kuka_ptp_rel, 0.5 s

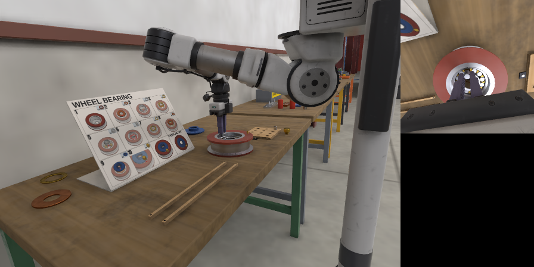R joints -26 107 97 119 79 75 -90, 605 -230 81, 1 0 -100, 0 -100 0, 13. Torso joints 624. Base. Camera 127 597 324, 56 -79 -25, -82 -56 -7

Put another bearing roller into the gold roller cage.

PTP_REL {A1 0.48, A2 -0.58, A3 0.79, A4 -0.38, A5 0.10, A6 -0.08, A7 0.10}
GRIP(9.7)
